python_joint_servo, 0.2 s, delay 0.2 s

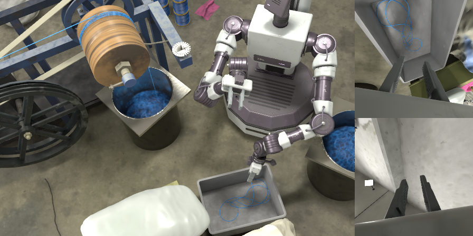R joints 71 7 -40 122 43 -85 -17, 607 -45 911, 96 23 18, -18 95 -25, 30. L joints 68 18 -86 77 -60 -33 53, 612 45 274, 38 -14 -92, 92 12 36, 45. Torso joints 216. Camera 1319 151 2149, -42 -27 -87, -36 93 -11
right.servo_j([1.247, 0.128, -0.706, 2.127, 0.746, -1.486, -0.293])
right.gripper.move(0.030)
left.servo_j([1.188, 0.308, -1.499, 1.343, -1.046, -0.570, 0.922])
left.gripper.move(0.045)
torso.move(0.216)

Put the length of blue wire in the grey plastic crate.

finish()
